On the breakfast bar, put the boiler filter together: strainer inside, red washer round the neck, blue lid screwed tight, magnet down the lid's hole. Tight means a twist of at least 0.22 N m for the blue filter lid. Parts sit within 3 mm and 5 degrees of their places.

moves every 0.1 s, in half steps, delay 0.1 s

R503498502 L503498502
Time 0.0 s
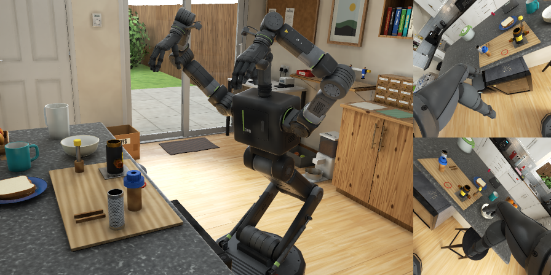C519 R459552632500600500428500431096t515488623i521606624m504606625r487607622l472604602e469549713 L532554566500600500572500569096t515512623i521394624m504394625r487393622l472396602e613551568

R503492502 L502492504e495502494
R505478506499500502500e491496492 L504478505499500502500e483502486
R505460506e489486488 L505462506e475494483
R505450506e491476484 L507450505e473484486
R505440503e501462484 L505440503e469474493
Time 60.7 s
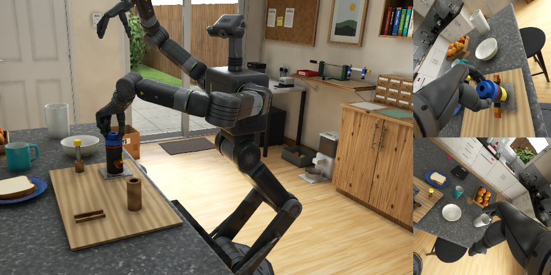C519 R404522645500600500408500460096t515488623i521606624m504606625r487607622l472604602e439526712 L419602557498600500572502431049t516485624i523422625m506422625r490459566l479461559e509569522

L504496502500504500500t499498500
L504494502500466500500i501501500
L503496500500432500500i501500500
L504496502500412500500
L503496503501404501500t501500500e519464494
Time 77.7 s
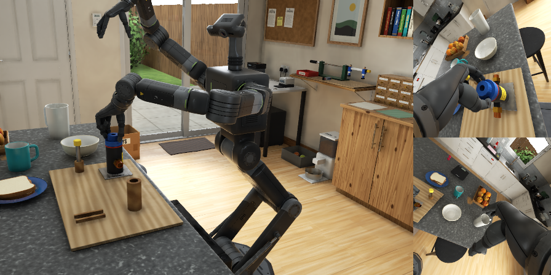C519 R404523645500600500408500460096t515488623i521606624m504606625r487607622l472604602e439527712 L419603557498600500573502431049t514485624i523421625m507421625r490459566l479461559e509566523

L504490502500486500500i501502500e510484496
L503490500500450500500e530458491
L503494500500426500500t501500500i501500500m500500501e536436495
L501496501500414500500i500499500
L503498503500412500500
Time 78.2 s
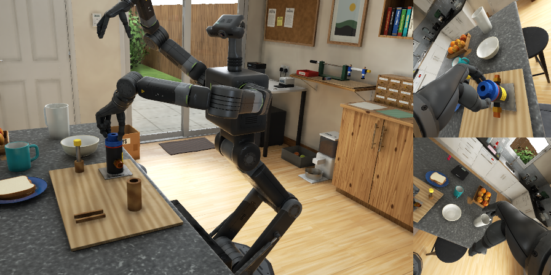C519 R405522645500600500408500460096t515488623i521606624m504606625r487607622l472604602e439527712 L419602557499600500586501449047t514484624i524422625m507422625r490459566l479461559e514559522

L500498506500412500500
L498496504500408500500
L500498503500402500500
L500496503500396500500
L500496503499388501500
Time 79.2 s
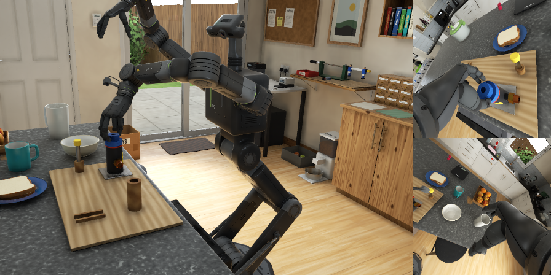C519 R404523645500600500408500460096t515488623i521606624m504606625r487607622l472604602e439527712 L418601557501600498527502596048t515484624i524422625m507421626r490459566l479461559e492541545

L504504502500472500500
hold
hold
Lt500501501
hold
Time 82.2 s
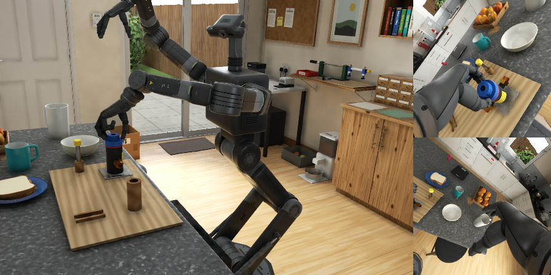C519 R405523645500600500408500460096t515488623i521606624m504606625r487607622l472604602e439527712 L419602557499600499600501508048t515485625i523422625m506422625r490459566l479461559e514558521

L500498503500386500500
L501496501499382499500
L501498501499378499500e416474574
L501498501499380499500
L501500501499402499500
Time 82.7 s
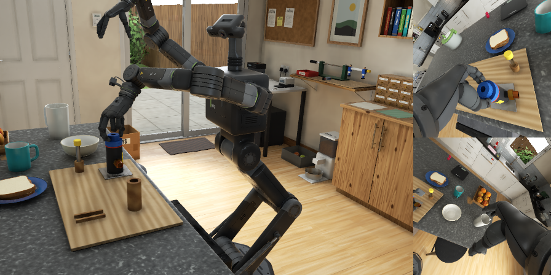C519 R404523645500600500408500460096t515488623i521606624m504606625r487607622l472604602e439527712 L419602557501600499548501587048t515485625i523422625m506422625r490459566l479461559e499549534

L503504503500434497500e454498550
L504506502501478499500e485484525
L506506500500516500500
L504506499500560500500
L504506499500594500500
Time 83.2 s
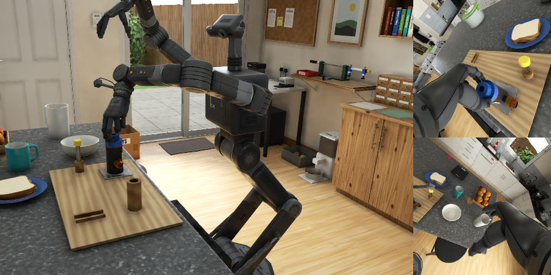C519 R405522645500600500408500460096t515488623i521606624m504606625r487607622l472604602e439527712 L418603557501600498529502596048t516485625i523422625m506422625r490459566l479461559e493546541

L504504499503614500500i501500500
L504504499503620500500
L503504500500620500500e578536434
L503504500500614500500i500499500
L503504500501606501500
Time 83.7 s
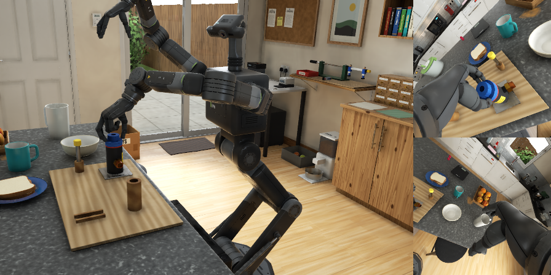C519 R405523645500600500408500460096t515488623i521606624m504606625r487607622l472604602e439527712 L419603557500600498593501538048t516485625i524422625m506422625r490459566l479461559e508551527

L504504499501600501500
L503504497501596501500t499499499e516540482
L501504499501594501500t498499499
L501502501501594501500e474564502
L503502503503586500500i500501501e463570510
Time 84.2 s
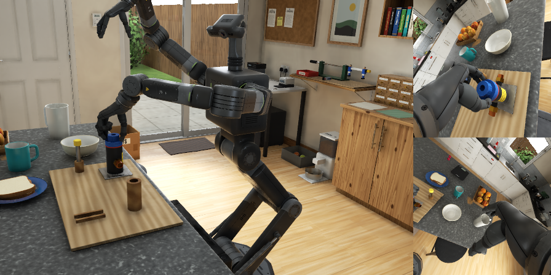C519 R405523645500600500408500460096t515488623i521606624m504606625r487607622l472604602e439527712 L419603557498600499587501450049t515485624i524421625m506421625r490459566l479461559e513564521

L503498500503568500500t499499500
L503494500501538501500i500502500
L503492503500500500500t499499501
L504492502500462500500e520482490
L504492502499430499500t500500501e533466486
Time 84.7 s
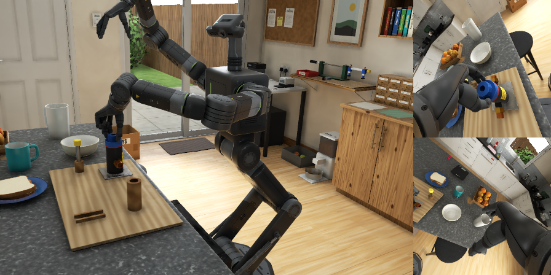C519 R404523645500600500408500460096t515488623i521606624m504606625r487607622l472604602e439527712 L418602557498600501572502431048t514484624i524422625m506422625r490459566l479461559e509569523

L503496500500412500500t501500500e532462487
L500496503500406500500i500499500
L500500503500404500500
L500496503500402500500
L500496503500396500500e463460528
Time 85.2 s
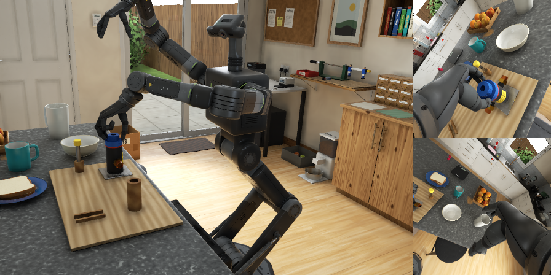C519 R405522645500600500408500460096t515488623i521606624m504606625r487607622l472604602e439527712 L419602557499600499600501499048t515484624i524422625m506422625r490459566l479461559e514561521

L500496503500392500500
L500496503500384500500e428464555
L500498503499390499500
L501498501497414500500
L501498501499444499500
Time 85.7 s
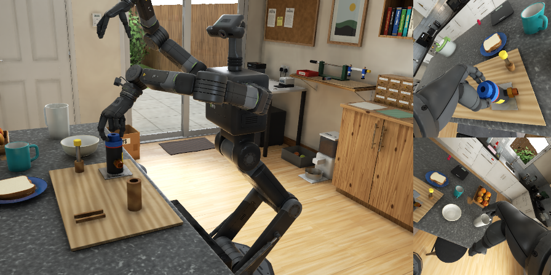C519 R404523645500600500408500460096t515488623i521606624m504606625r487607622l472604602e439527712 L418602557500600498557501582048t515484624i524422625m506422625r490459566l479461559e499552533

hold
L503498500500492500500e492492510
hold
L503498500500500500500
Lt500499500i500501500m500501500
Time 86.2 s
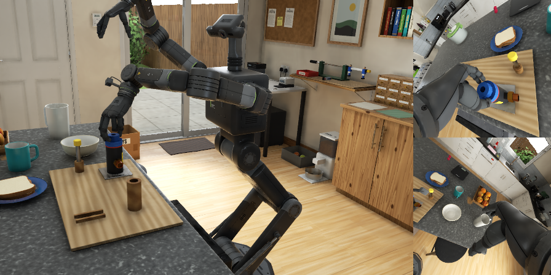C519 R405522645500600500408500460096t515488623i521606624m504606625r487607622l472604602e439527712 L418602557500600498547502588048t515484624i524422625m506422625r490459566l479461559e496551536

Lt500495500i500505500m500505500
hold
Lt500495500i500505500m500505500
Lt500496500i500505500m500505500
Lt500501500i500505500m500505500
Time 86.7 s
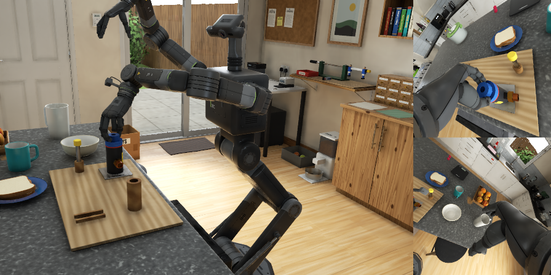C519 R404523645500600500408500460096t515488623i521606624m504606625r487607622l472604602e439527712 L418602557501600498547501588038t515480625i524427625m506427625r490459566l479461559e496551536

Li500505500m500505500
Lt500498500i500501500m500501500
Lt501484497i499506498m500506497r500500499l500499499
Lt502472492i499512496m499512495r500500497l501500497
Lt503466489i498516496m499516494
L503500500t502473492i498513497m499513495r500500497l501500497
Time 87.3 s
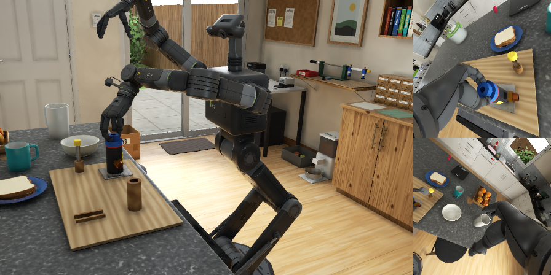C519 R404523645500600500408500460096t515488623i521606624m504606625r487607622l472604602e439527712 L418602557501600498548501588032t515478624i524431625m506430625r490459564l479461558e496551536

L503504500t502478494i498512497m500512496r500500497l501500497
L503510500500506500500
L503514500500516500500t502475493i499513497m500513496r500500497l500500498
L503516500500524500500t502472491i499515496m500515495l500500498
L503516500499526499500t502469490i498516495m500516494r500499497l500499498
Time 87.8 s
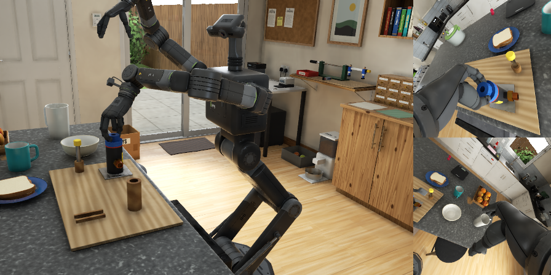C519 R405522645500600500408500460096t515488623i521606624m504606625r487607622l472604602e439527712 L418602557500600499555501584032t516477624i524431625m506430625r490460559l479461554e498552534

L503516500499526499500i498517495
L501516501499526499500t500469490r500499498l500499499
L501516501499528499500m499516494l500499499
L501516501499528499500
L501516501500524500500t498469489r499499499l500499499
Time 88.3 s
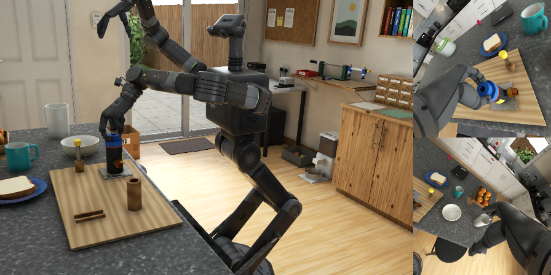C519 R405522645500600500408500460096t515488623i521606624m504606625r487607622l472604602e439527712 L419602557500600499571501570031t518477624i524431625m506431625r490459557l479460552e502553530

L501516501500516500500
L501516501499512499500
L501516501499512499500t495469490r500499499l500499500
L503516503499512499500
L503516503499510499500
